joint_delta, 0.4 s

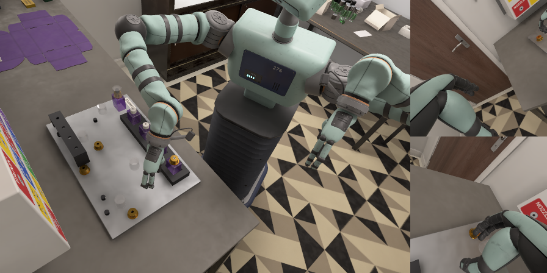R joints 101 57 -91 100 80 -66 87, 600 -120 102, -1 0 -100, 99 16 -1, 41, tips 12 13 104, 20 65 105, 6 66 105. L joints 98 92 -45 134 127 -110 104, 414 228 311, 0 0 -100, -100 0 0, 81, tips 13 10 103, 18 -89 104, 3 -90 105. Torso joints 184. Base. Camera 905 119 784, -60 -22 -77, -49 86 14

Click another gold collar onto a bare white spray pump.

R446405529223594646133499t500500500i500501499m500500500 L500501501502501500501500 B500500500
